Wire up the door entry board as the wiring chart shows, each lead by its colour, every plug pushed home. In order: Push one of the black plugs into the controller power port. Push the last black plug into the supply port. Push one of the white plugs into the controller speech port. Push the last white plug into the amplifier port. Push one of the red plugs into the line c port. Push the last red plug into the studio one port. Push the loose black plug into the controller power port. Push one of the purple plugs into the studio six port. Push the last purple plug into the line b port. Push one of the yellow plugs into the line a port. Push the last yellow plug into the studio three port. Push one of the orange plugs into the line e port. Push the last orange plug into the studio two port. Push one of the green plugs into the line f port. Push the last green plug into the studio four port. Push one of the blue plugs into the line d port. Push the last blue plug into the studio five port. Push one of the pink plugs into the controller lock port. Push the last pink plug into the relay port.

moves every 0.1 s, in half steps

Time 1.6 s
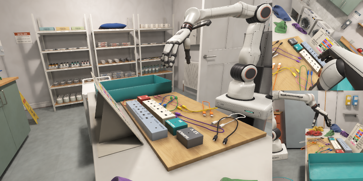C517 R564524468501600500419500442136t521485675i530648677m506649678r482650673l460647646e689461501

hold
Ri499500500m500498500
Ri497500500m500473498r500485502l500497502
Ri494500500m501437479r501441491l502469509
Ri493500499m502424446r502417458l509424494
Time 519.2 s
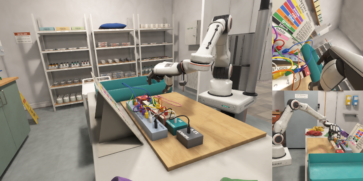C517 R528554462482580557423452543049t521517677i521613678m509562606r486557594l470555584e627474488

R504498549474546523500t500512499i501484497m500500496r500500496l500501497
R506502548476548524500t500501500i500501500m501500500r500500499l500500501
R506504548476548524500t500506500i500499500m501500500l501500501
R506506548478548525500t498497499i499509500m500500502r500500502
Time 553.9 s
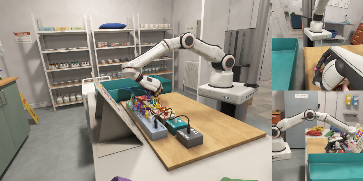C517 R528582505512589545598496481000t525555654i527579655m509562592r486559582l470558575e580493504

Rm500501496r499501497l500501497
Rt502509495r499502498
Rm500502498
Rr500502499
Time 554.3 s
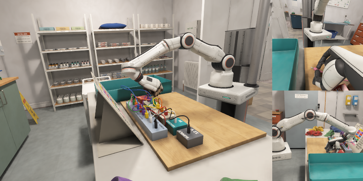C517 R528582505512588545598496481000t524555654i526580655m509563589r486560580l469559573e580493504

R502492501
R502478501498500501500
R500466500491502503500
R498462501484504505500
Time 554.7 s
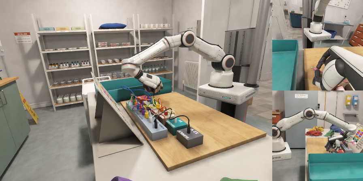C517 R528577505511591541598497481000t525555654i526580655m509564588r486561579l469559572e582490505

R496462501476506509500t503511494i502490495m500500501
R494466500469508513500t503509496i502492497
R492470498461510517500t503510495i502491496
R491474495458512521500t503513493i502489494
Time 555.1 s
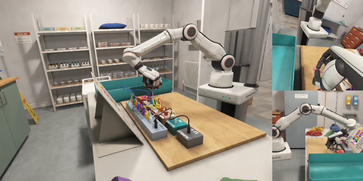C517 R526572504504598521597501476000t525555654i527580656m509564589r486561579l469559572e587480512

R490476493456516522500t503515492i502487493
R490480493455518524500t503517491i502485492
R488482490456520528500t504519489i503483490
R489482488458522529500t505521488i504481489
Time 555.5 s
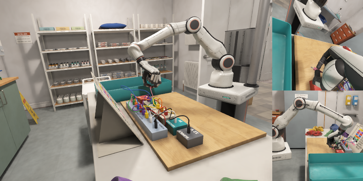C517 R522568500487599490592508462000t525555654i526579656m509564589r486561579l469559572e596469521

R487484488458524529500
R488488486460526529500t504523487i504481489
R488488486461526530500
R490488484463528531500
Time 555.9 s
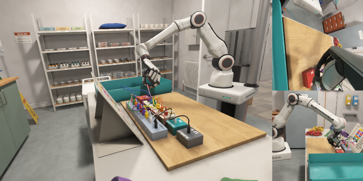C517 R518565495463587468580512442000t525555655i526579656m509564589r486561579l469559572e606460527

R490492484466528529500
R488494484468530528500
R488496484473530527500
R488496484475530526500
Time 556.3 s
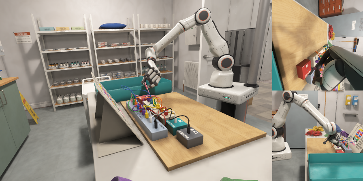C517 R512563491436566461559511420000t525555655i526579656m509564589r486561579l469559572e615455529

R491498483478530525500
R490500484480532523500
R492500485483532522500
R493502483486530519500
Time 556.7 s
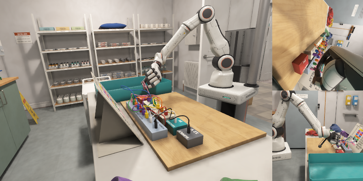C517 R508562488418550471537507407000t525555655i526579656m509564589r486561579l469559572e620453529

R493502483489530515500
R495502484491530514500
R498504487492526512500
R499510489495524511500
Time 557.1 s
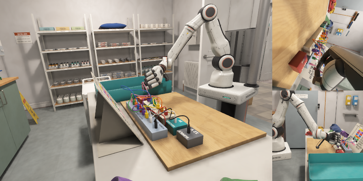C517 R506562486410541487515503401000t525555655i526579656m509564589r486561579l469559572e623451526

R499516491496520507500
R502520494498514506500
R502520499
R502516499499502502500t505521488i504483491m500500499
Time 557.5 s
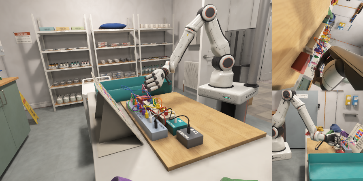C517 R505566485407538495506502400000t525555655i526579656m509564589r486561579l469559572e621452524

R502510501t504517490i502487493m500501498r499501498l500501499
Rt504513493i502491496l500501498
Rt503511494i501493497l500501499
hold
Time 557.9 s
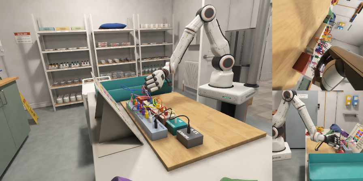C517 R505567485407537495506502400000t526555655i526579656m509565587r485562578l468560571e619453523

Ri501492497m500499501r500500501l501499501
hold
hold
hold
hold
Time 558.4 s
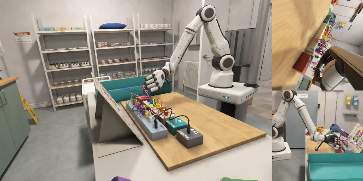C517 R505567485407537495506502400000t526555655i526579656m509564588r486561579l469559572e619453523

R500502500501502502500
R500506500503502505500
R502512499503500505500
R502514499503500505500
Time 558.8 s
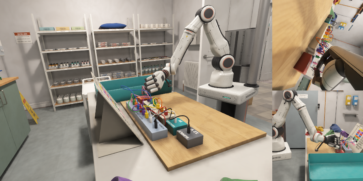C517 R505569485406535497505503400000t526555655i526579656m509564588r486561579l469559572e618454523

hold
hold
R502500501
hold
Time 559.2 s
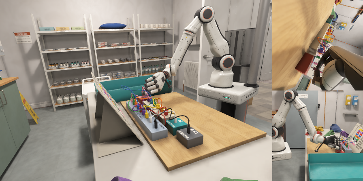C517 R505570485406534497505504400000t526555655i526579656m509564588r486561579l469559572e616454523

hold
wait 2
R502500501
R502502499
R502504499
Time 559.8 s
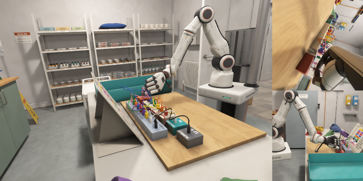C517 R505570485406534497505504400000t526555655i526579656m509564588r486561579l469559572e616455523

R502504501
R502504501
R502504501
hold
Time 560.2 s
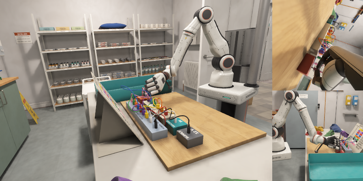C517 R505571485406534497505504400000t526555655i526579656m509564588r486561579l469559572e615455523

Rt504513493i502490495m500500501
Rt504516491i503488493
Rt504518490i503485492
Rt504521488i503482490
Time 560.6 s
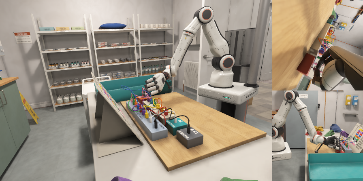C517 R505571485406534497505504400000t526555655i527580656m509564589r486561579l469559572e615455523

R502506501t504523486i503480488
R502510501
R503516503
R501518502
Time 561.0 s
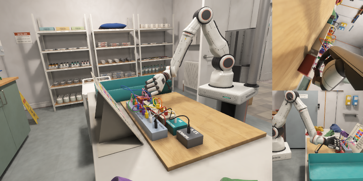C517 R505572485406533497505504400000t526556655i527580657m509564589r486561579l469559572e614456523

R503524503
R504526501
R502524501t504521487i503479487
hold
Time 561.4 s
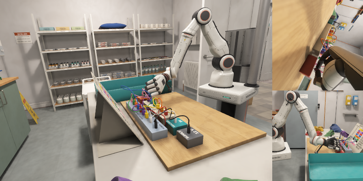C517 R505574485406533497504503400000t522556655i527580656m509564589r486561579l469559572e612457523

hold
hold
R499506502
R500500500t505517491i503484491
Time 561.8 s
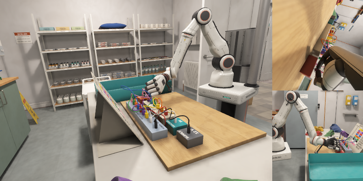C517 R506574485406534497505504400000t521555654i526580656m509564589r486561579l469559572e612457523

R500500500t502506497i501494497
Rt500499500i500501500
Rt500499500
Rt500498500i500502500
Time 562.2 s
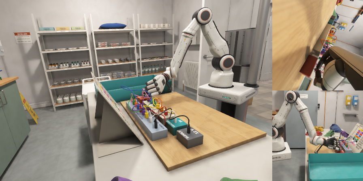C517 R506574485406534497505504400000t520554654i526580656m509564589r486561579l469559572e613456523

Rt500498500i500503500
Rt501494500i499506500m500499502r500499502l500499502
Rt502493500i499504500m500499508
Rt503495500m500497510r500497508l501499506
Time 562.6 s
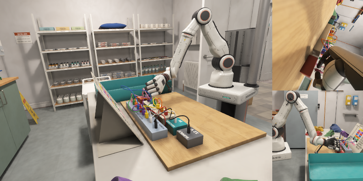C517 R505575485406534497505504400003t521549654i525585656m509563591r486561580l468559573e612457522

Rt503499500m500499510r500498506l502496506
Rm500500507r500496506l501498507
Rm500500503r500499507l501499506
Rm499500503r500500506
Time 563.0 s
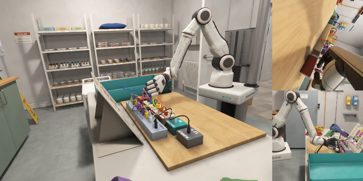C517 R505575485406534497505504400006t524547654i525586656m509561603r486556590l469556582e612457522

Rr500500503
Rm500501502r500500502l500500501
R502496501498498499500
R499494502494498494500
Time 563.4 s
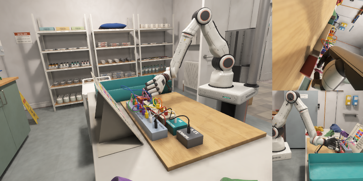C517 R505575485406534497505504400006t524547654i525586656m509561605r486557593l469556584e612457523

R496490505490496486500
R496488505486496483500l501500500
R496490505486496485500
R498494501490498491500
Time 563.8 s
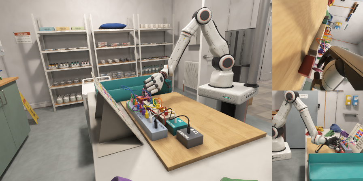C517 R505573485410543490508493401006t524547654i525586656m509562605r486557594l470556584e613456525

hold
hold
Rt500503500i500498500
Rt500505500i501495500
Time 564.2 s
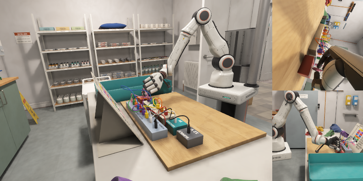C517 R505573485411545489508492401004t524549654i525585656m509562605r486557594l470556584e613456525

hold
Rt500503500i500495500
Rt500503500i499500500
Rt500498500i500499500
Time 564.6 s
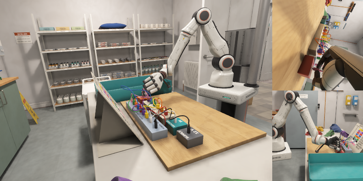C517 R505573485411545489508492401000t524552655i525583657m509562605r486557594l470556584e613456525

Rt501507497i502491496m500500498r500501498l500500498
Rt502515492i503483491m500499495r500500496l500500496
Rt503522488i504478487r500500496l501501496
Rm500500495r500500496l501501496
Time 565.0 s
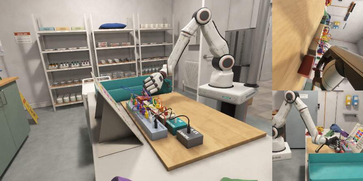C517 R505573485411545489508492401000t525554653i527579656m509561600r486557590l470556580e613456525

Rm500500495r500500496l501501497
Ri503479488m500500496r500501496l501501497
Rt503521489m500500496r500501496l500501497
Rm500500496r500501496l500501497
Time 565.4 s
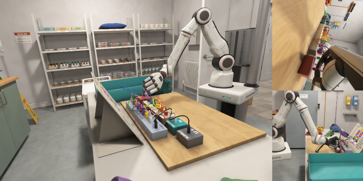C517 R505573485411545489508492401000t525554654i527579656m509561594r486558585l470558576e613456525

R501504502498498499500m500500496r500501496l500501497
R501508502m500501497r499501496l500501497
R501514502496500499500
R501520502496500501500m500502498r499502498
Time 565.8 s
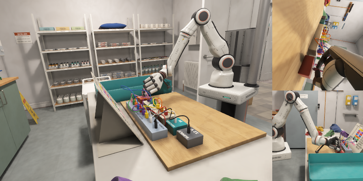C517 R505573485411544488508489401000t523554654i527579656m509562591r486559580l469559573e612457525

R501522502496500501500
R501524502
hold
hold
hold
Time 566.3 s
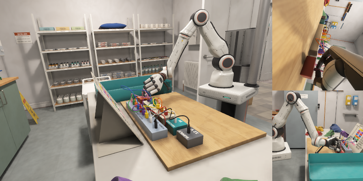C517 R505575485411544487508487401000t521555653i527579656m509564589r485560580l469559573e609458526

R501508502
R501504502
R501500502500500500500
R501496502
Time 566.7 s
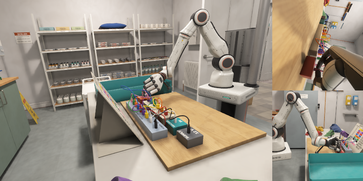C517 R505575485411544487508487401000t522554654i527579656m509564589r485560580l469559573e610458526

hold
hold
Rt504516492i503484491r500501499
Rt501506497i501494497
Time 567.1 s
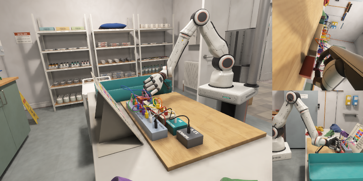C517 R505574485411544487508487401000t524555654i535579658m509564589r486560580l469559573e610458526

Rt499499500i496500499r500499500
Rt499498500i492501499r500499500
Rt500497500i498501499
Rt500497500i499501499
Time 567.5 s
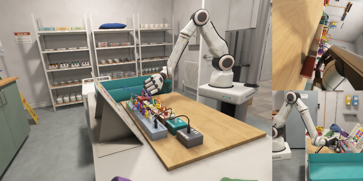C517 R505575485411544487508487401000t522553654i527581657m509564589r486559580l469559573e610458526

Rt501495500i499504499m500499502r500500502l500499502
Ri499505500m500499508r500497504l501497504
Rt502497500i499505500m500499508r500498508l501498507
Ri499501501m500500509r500499506
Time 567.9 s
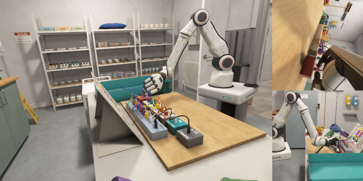C517 R505575486411544487508487401006t524548654i526587656m509562597r486557587l469556578e610458526

R504496499m499500508r500500504l500499503
R512492502m500500503r500500503l500500502
R524486503t500500501m500500503r500500503l500500502
R538478505m500500503r500500503l501500502
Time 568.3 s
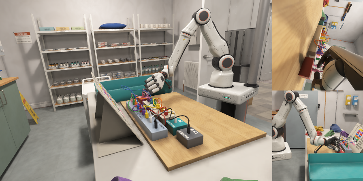C517 R508572486411544487508487401006t524547655i525587657m509562603r486557591l469556582e613456526

R546472508r500500503l501500502
R548472508r500500503l501500502
R544474505l500500502
R534478504
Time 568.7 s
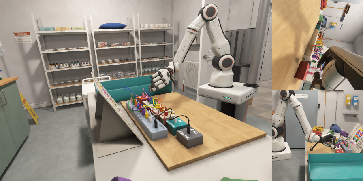C517 R518566487411544487508487401006t524547655i525587657m509562605r486557594l470556584e624451526

R522486503
R512494502
hold
hold
hold
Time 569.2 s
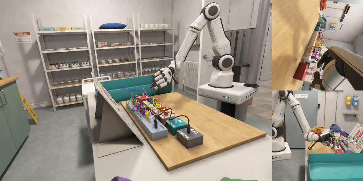C517 R520565488411544487508487401006t524547655i525587657m509562605r486557594l469556584e627450526

R502498494507494504500
R504498489517490507500
R505498485524484511500
R506498481531480516500
